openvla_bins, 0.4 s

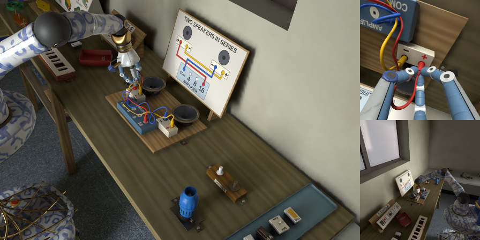R -190 -162 1344, 15 75 64, -40 -55 73, 3, tips 0 -12 147, 8 5 145, -6 4 146. Base. Camera 850, 8 -75 -65

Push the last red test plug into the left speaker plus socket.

128 126 126 128 128 128 0 128 128 128 128 128 128 128 128 128 128 128 128
